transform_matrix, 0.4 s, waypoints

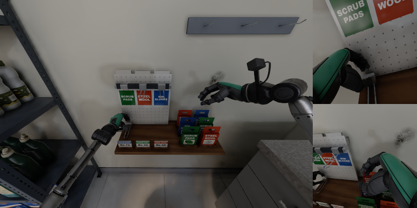R 556 -192 291, 20 69 -69, 98 -15 14, 20, tips 15 29 124, 24 64 125, 7 64 125, -10 40 66, -21 39 60. L 683 184 52, 55 -28 -78, -83 -18 -52, 24, tips 15 -28 124, 24 -66 126, 6 -66 125, -10 -40 66, -22 -39 59. Base. Head 0 22. Camera 175 0 515, 84 0 -54, 0 -100 0
right matrix: 0.008 0.980 0.199 0.556 0.708 -0.146 0.691 -0.192 0.706 0.135 -0.695 0.291; gripper: 0.020; thumb: 0.015 0.029 0.124; index: 0.024 0.064 0.125; middle: 0.007 0.064 0.125; ring: -0.010 0.040 0.066; little: -0.021 0.039 0.060
left matrix: -0.007 -0.834 0.552 0.683 -0.942 -0.180 -0.284 0.184 0.336 -0.522 -0.784 0.052; gripper: 0.024; thumb: 0.015 -0.028 0.124; index: 0.024 -0.066 0.126; middle: 0.006 -0.066 0.125; ring: -0.010 -0.040 0.066; little: -0.022 -0.039 0.059
base: 0.000 0.000 0.000
head: 0.001 0.386

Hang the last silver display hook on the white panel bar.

right matrix: 0.008 0.980 0.198 0.556 0.708 -0.146 0.692 -0.192 0.707 0.135 -0.695 0.291; index: 0.024 0.065 0.125; middle: 0.007 0.065 0.125
left matrix: -0.006 -0.833 0.553 0.690 -0.942 -0.180 -0.282 0.184 0.335 -0.522 -0.784 0.025; gripper: 0.026; thumb: 0.015 -0.026 0.124; index: 0.024 -0.067 0.126; middle: 0.006 -0.068 0.125; little: -0.021 -0.039 0.059
